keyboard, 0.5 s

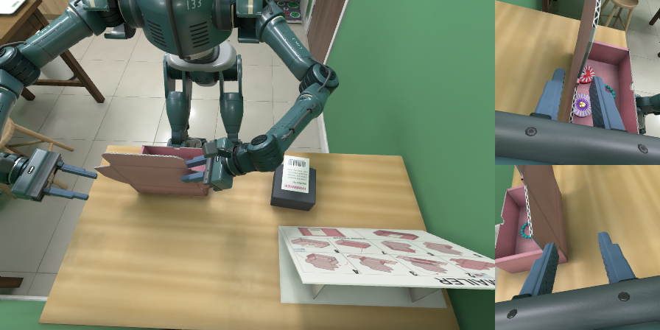R -395 524 223, 86 51 -6, -7 0 -100, 47. L -140 497 250, -87 50 5, 6 0 100, 30. Base. Camera 670, 1 88 48, 100 -1 0

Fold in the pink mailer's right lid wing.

R> d13 f4 w2 L> a17 f14 e1 x30
